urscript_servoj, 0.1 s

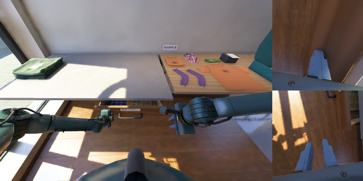R joints 99 53 -118 137 -125 66 2, 372 -166 910, 37 9 -93, 93 0 37, 21. L joints 63 34 -115 83 -7 -40 26, 560 176 713, 76 -12 -64, 64 0 77, 0. Torso joints 401. Base. Head 0 41. Camera 113 0 1337, 75 0 -66, 0 -100 0
servoj([1.7344, 0.9263, -2.0610, 2.3943, -2.1735, 1.1494, 0.0317]) # right
rq_move(206) # right
servoj([1.0978, 0.5983, -2.0139, 1.4454, -0.1220, -0.7063, 0.4536]) # left
rq_move(255) # left
set_torso([0.401])
set_base([0.000, 0.000, 0.0000])
set_head([-0.0008, 0.7218])

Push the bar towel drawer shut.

servoj([1.7336, 0.9255, -2.0613, 2.3933, -2.1737, 1.1488, 0.0317]) # right
servoj([1.0787, 0.5593, -1.9835, 1.3420, -0.1662, -0.6687, 0.4734]) # left
set_base([0.000, 0.000, 0.0001])
set_head([-0.0008, 0.7229])
